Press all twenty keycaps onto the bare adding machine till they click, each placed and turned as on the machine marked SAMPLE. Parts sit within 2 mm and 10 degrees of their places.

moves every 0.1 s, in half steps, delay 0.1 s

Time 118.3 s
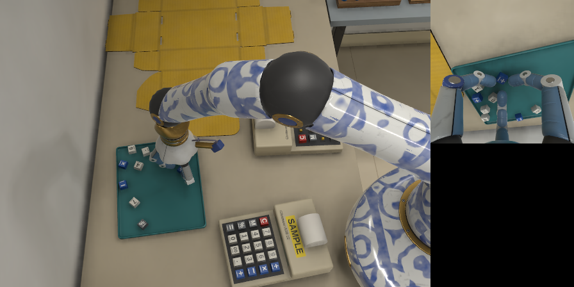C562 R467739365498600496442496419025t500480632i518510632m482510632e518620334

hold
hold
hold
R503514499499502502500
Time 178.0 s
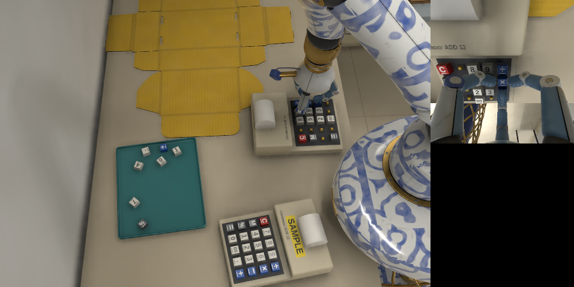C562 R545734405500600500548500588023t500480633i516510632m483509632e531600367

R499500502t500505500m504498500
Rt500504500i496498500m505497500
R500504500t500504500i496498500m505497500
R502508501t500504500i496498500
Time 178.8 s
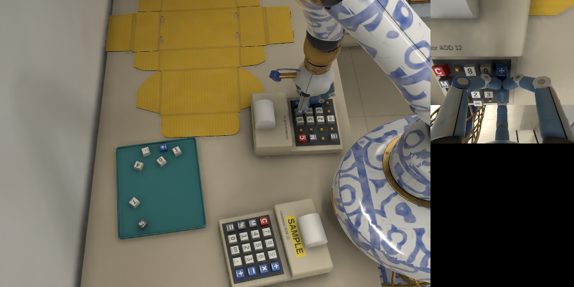C562 R546736406500600500548500588004t500490632i508505632m492505632e531601369

Rt500503498i496498497
Ri496498498m504498498
hold
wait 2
R498486499
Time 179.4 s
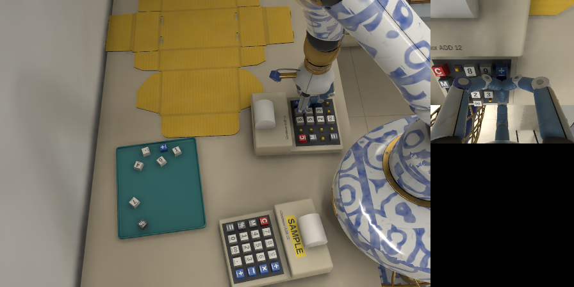C562 R546736406500600500548500588000t500491631i507504631m494504631e531601369

R496472499t500500499i499499499m501499498
R489454496500496500500t500495501i505503501m495503500
R474438494500490500500t500489501i510506501m490506501
R448430486500484500500t500489502i511506502m490506502
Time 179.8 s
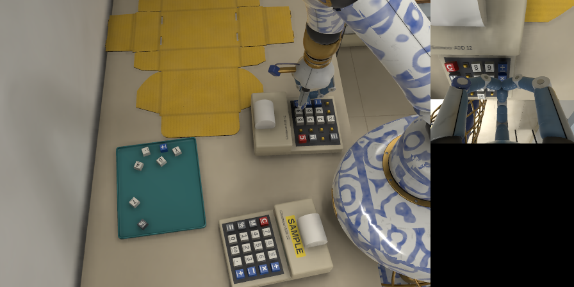C562 R544728405500600500546500589005t500489632i509505631m491505631e533597364

R421434477500478500500t500493501
R400450471498476499500e494494422
R391466470498476499500i501501500m498501500e483510435
R387480470500474500500
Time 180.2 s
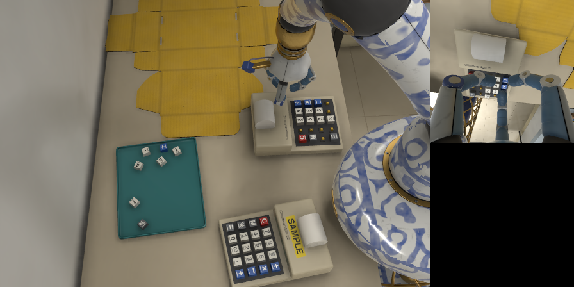C562 R526715400500600500531500595024t500480633i518510633m483510633e535592348

R383490469500474500500
R384500467500476500500
R386506468499476502500
R386512468499474502500
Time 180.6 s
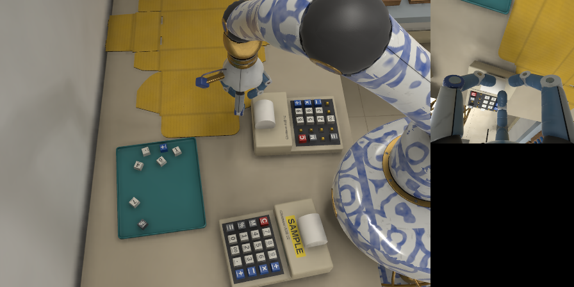C562 R501714394501600500513499599025t500479633i518510632m482510633e529597338

R385516469499474502500
R386522468501476503500e458556487
R388528468501476503500e456560491
R390534469499474502500e459566501
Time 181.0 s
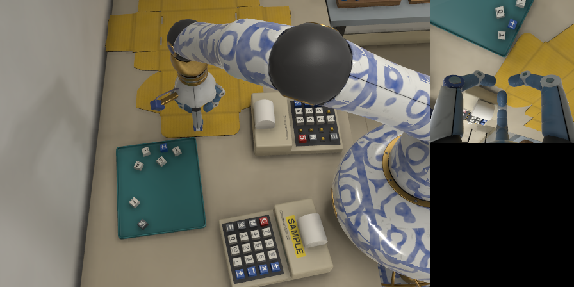C562 R476718387502600501494499600025t500479633i518510632m482510633e521608335

R391540472499474504500e460572510
R397548472499476504500
R409552475499476504500
R430554481500478504500
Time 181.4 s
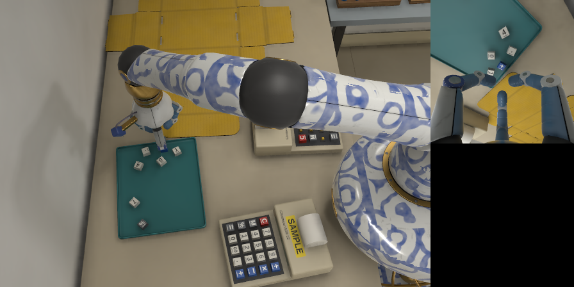C562 R454727380502600500476500597025t500479633i518510632m482510633e511624336

R451552489501482503500
R473540493499488502500
R489526500499494504500
R497512501
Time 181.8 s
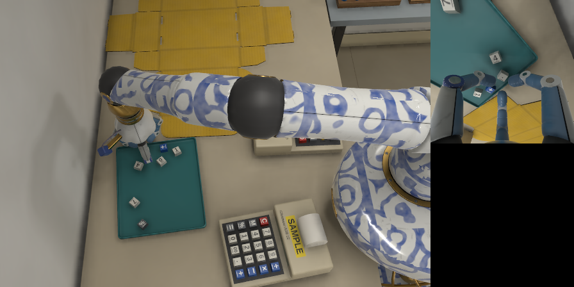C562 R445737378502600501465500594025t500479633i518510632m482510633e507637340

hold
hold
hold
R499512502
R499524502
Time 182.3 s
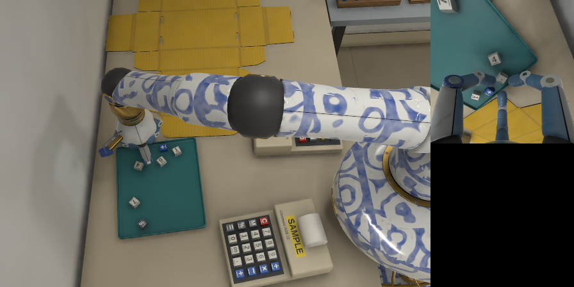C562 R444738378500600500465500594025t500479633i518510632m482510633e507638340

R499524502
R500516500
R502508501
hold
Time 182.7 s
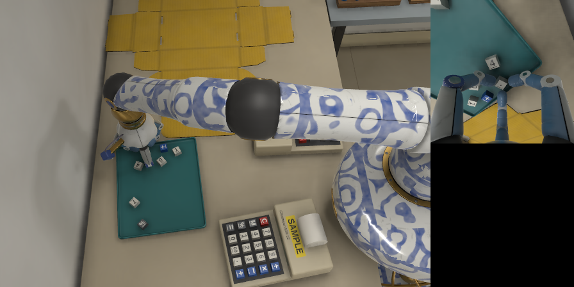C562 R444742378500600500465500594025t500479633i518510632m482510633e506641341

hold
hold
R500500500t500506500i496498500m504498500
hold
Ri496498500m504497500
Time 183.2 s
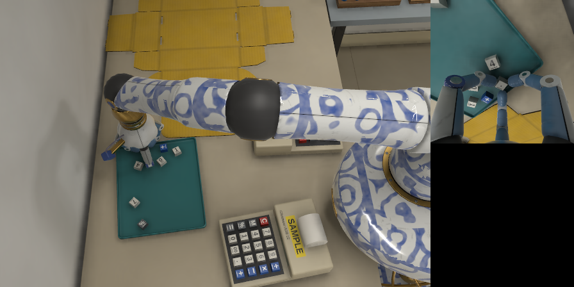C562 R444743378500600500465500594021t500482633i516509632m484509633e506641341

Rt500504500i496498500m504497500
Rt500500499i499499499m501499499
Rt500502498i496498497m504498497
R500494500t500503496i494497495m506497495
R500480500t500503498i494497496
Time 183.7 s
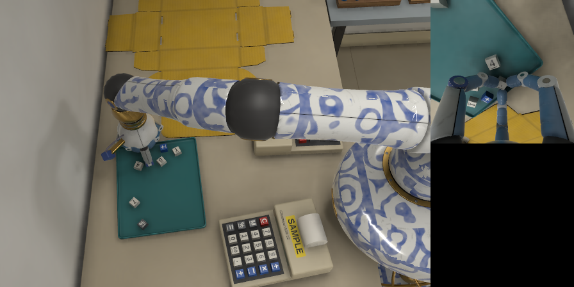C562 R444743378500600500465500594017t500485633i515508633m485508633e506641341

R509464504
R526450510500502500500
R552442521500504500500
R579440534500508500500e529418488
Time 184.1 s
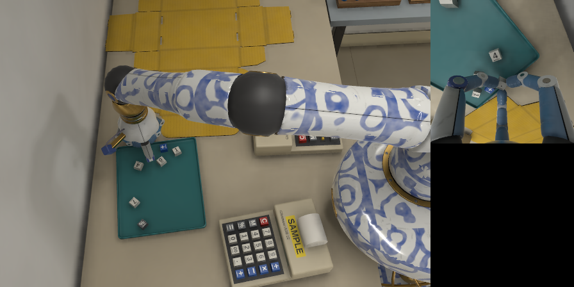C562 R447736379500600500465500594017t500485632i515508633m485508633e508634340

R599448544501510498500e533420494
R610456548499510497500e537422504
R614464548499508497500
R616470548501510498500
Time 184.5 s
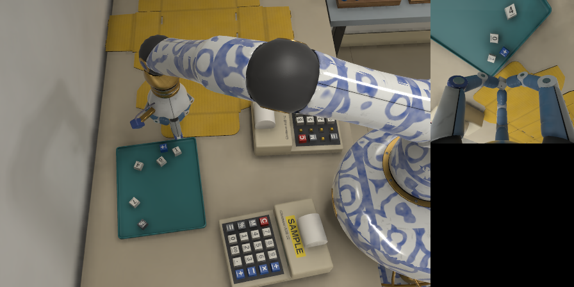C562 R467724388499600500471500596017t500485632i515508633m485508633e515616339

R616472550501510498500
R616476550499510497500
R617478551500510496500
R617480551500508496500e534464529
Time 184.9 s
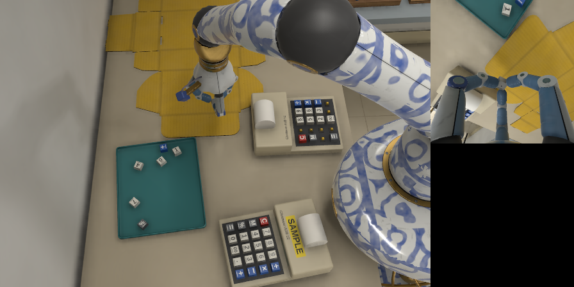C562 R492718398499600500478500598017t500485632i515508633m485508633e524602345

R617482553501508498500e534468533
R619486554501510498500
R617488551499510497500
R617490551499510497500
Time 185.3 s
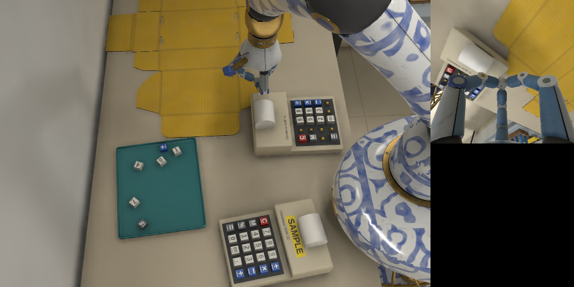C562 R517714409499600500485500599017t500485632i515508633m485508633e533594353

R616492550501510498500
R608496547501510498500
R593500541501508498500
R575504534501508498500
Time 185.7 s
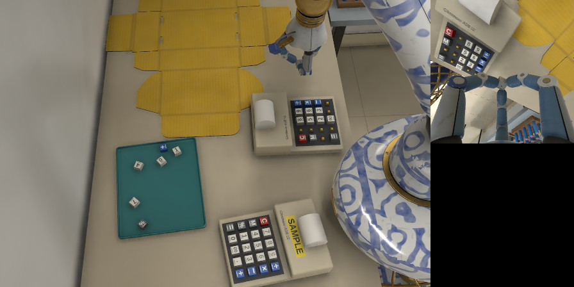C562 R542713420499600500492500600017t500485632i515508633m485508633e541590364

R553508523e504508527
R532510513501504498500
R515510506
hold
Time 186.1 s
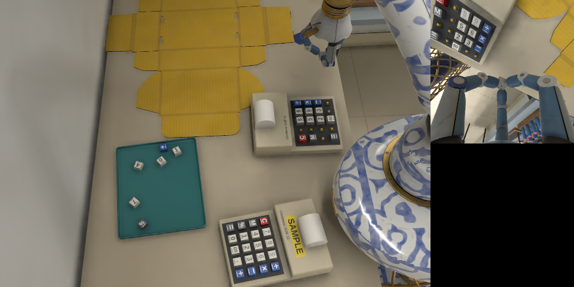C562 R554714425500600500496500600017t500485632i515508633m485508633e543591371

Rm507499496
hold
hold
B500503500
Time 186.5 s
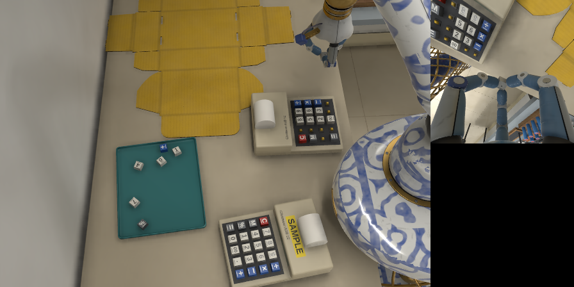C562 R555715425500600500497500600017t500485632i515508633m485508633e543592371

B499512500
B497523500
B496533500
B496538500
